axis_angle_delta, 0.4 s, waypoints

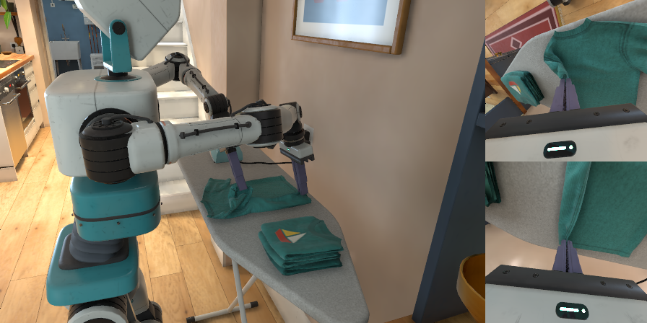R 590 56 923, 23 -5 -97, -7 99 -7, 3. L 390 70 955, 20 -42 -88, 10 91 -41, 3. Base. Camera 85 -860 1434, 29 88 -38, 95 -30 2

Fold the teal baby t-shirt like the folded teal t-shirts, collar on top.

right position: -0.1 0.9 -0.4; rotation: -0.88 -0.48 0.03 0.4; gripper: 0.6
left position: -0.2 2.1 -1.0; rotation: -0.60 -0.05 -0.80 6.5; gripper: 0.0
base: 0.0 0.0 0.0
